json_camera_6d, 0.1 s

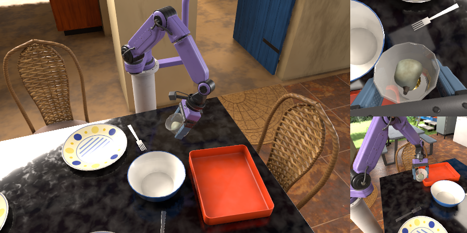R 9 42 1114, -46 66 59, -17 -72 67, 77. Camera 918, 0 -75 -66
{"arm": {"position": [0.009, 0.042, 1.114], "rotation": [-0.874, -0.204, -0.442, -0.171, -0.721, 0.671], "gripper": 0.077}}

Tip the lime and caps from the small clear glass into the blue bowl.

{"arm": {"position": [0.014, 0.071, 1.084], "rotation": [-0.884, -0.052, -0.464, -0.307, -0.683, 0.663], "gripper": 0.067}}
